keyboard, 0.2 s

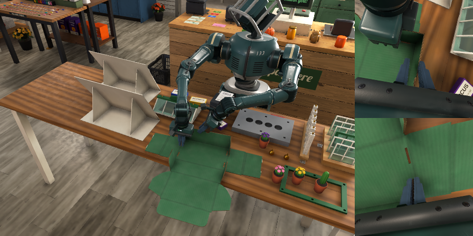R 19 932 981, 1 100 1, -95 0 31, 4. L 115 866 1013, -54 83 17, 31 0 95, 20. Base. Camera 960, 0 62 79, 100 0 0

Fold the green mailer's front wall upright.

R> z2 L> a15 f24 w5 x20 B 0 0 0.1
